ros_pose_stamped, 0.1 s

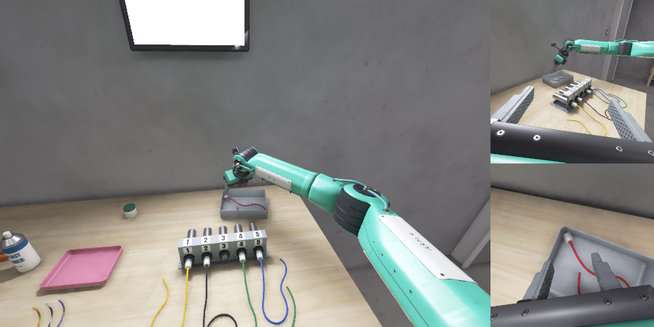R 861 -105 959, 47 17 -86, 35 -94 1, 56. L 436 378 1129, 50 -86 -7, -86 -49 -10, 110. Base. Camera 145 -16 1450, 87 -17 -46, -19 -98 0
right_pose: {position: {x: 0.8611, y: -0.1052, z: 0.9588}, orientation: {x: -0.950, y: -0.174, z: -0.256, w: 0.043}}
right_gripper: {position: 0.0563}
left_pose: {position: {x: 0.4355, y: 0.3783, z: 1.1294}, orientation: {x: 0.614, y: -0.397, z: 0.607, w: 0.311}}
left_gripper: {position: 0.1100}
base: {forward: 0.0000, left: 0.0000, turn_left: 0.000}

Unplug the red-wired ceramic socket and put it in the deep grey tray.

right_pose: {position: {x: 0.8315, y: -0.1106, z: 1.0019}, orientation: {x: -0.950, y: -0.177, z: -0.252, w: 0.046}}
right_gripper: {position: 0.0693}
left_pose: {position: {x: 0.4356, y: 0.3784, z: 1.1293}, orientation: {x: 0.614, y: -0.397, z: 0.607, w: 0.310}}
